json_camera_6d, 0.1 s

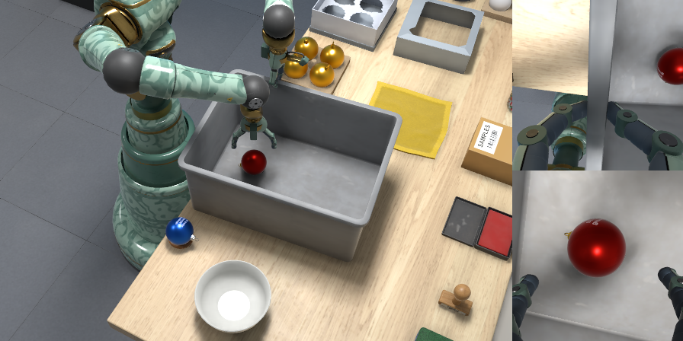R -5 -56 1324, 1 59 81, 100 0 -1, 78, tips 0 -45 96, 0 44 97. L 47 -199 1325, 1 58 81, -38 75 -54, 6, tips 0 9 96, 0 -8 96. Camera 2036, -1 -59 -81
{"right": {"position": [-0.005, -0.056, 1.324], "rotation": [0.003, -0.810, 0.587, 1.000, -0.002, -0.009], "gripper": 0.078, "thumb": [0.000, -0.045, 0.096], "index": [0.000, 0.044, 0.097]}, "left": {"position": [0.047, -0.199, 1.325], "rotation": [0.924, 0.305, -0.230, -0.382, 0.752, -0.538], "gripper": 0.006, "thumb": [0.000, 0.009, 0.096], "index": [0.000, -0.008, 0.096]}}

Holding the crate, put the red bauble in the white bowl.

{"right": {"position": [-0.005, -0.053, 1.328], "rotation": [0.003, -0.810, 0.586, 1.000, -0.002, -0.008], "gripper": 0.077, "thumb": [0.000, -0.043, 0.097], "index": [0.000, 0.043, 0.098]}, "left": {"position": [0.047, -0.200, 1.324], "rotation": [0.924, 0.305, -0.230, -0.382, 0.752, -0.538], "gripper": 0.000, "thumb": [0.000, -0.019, 0.074], "index": [0.000, 0.028, 0.052]}}
